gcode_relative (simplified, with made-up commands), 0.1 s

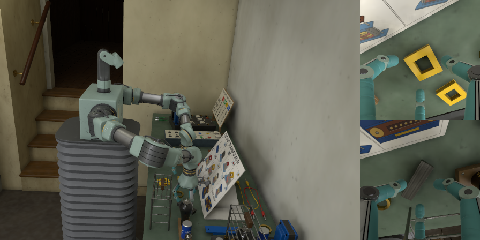R 451 -293 902, 0 0 -100, -70 -72 0, 54, tips 0 -35 146, 31 17 146, -31 17 146. L 456 -34 885, 0 0 -100, 7 -100 0, 82, tips 0 49 147, 43 -25 147, -43 -24 147. Base. Camera 288 -1503 1779, 8 93 -36, 100 -5 8

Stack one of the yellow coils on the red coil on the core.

T1 G91 G1 X0.0 Y0.0 Z0.0 A0.0 B0.0 C0.0 S53.9
T2 G91 G1 X-0.3 Y-0.1 Z-3.6 A0.0 B0.0 C0.0 S82.8
